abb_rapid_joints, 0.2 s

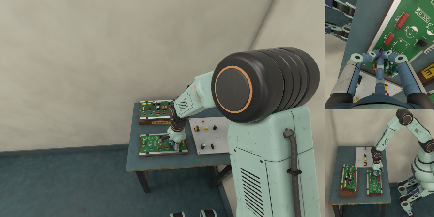R joints -14 26 114 -2 35 16, 388 113 35, -7 1 -100, 100 0 -7, 2, tips 0 -10 147, 6 5 146, -7 5 147. Torso joints 231. Base. Camera 54 204 685, 68 -5 -73, -7 -100 0
MoveAbsJ [-14.4,25.8,114.3,-1.6,34.6,15.9], vmax, fine, tool0;
g_MoveTo 1.6;
Set_thumb [0.0,-10.2,147.1];
Set_index [5.5,5.3,146.0];
Set_middle [-6.7,5.4,146.8];
Set_torso [231.0];
Set_base [0.0,0.0,0.0];

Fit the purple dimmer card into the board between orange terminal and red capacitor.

MoveAbsJ [-14.4,25.9,114.3,-1.6,34.5,15.8], vmax, fine, tool0;
g_MoveTo 0.0;
Set_thumb [-0.5,-4.1,144.6];
Set_index [1.0,1.3,143.5];
Set_middle [-3.2,1.9,144.8];
Set_base [-0.1,0.1,0.0];
